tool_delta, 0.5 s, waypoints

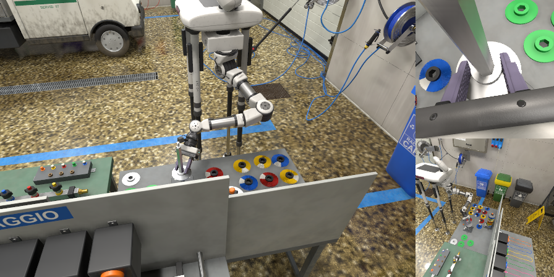R -147 929 863, -32 62 -72, -91 1 41, 43. Base. Camera 1079, -1 65 76, 100 2 0

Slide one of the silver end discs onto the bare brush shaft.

R425503558500500500490 B500500500
